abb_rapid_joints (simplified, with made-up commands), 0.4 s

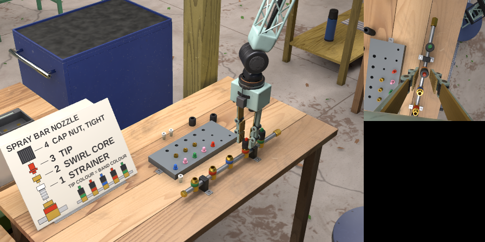R joints -11 46 116 0 19 141, 706 126 109, 0 0 -100, -76 65 0, 39. Torso joints 249. Base. Camera 890 1667 1248, 3 -82 -57, -100 -4 0
MoveAbsJ [-10.5,45.7,115.7,0.3,18.9,140.6], v10, fine, tool0;
g_MoveTo 39.2;
Set_torso [249.2];
Set_base [0.0,0.0,0.0];

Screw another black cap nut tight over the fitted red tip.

MoveAbsJ [-10.6,45.7,115.7,-0.3,18.8,103.4], v10, fine, tool0;
Set_base [0.1,0.1,0.0];
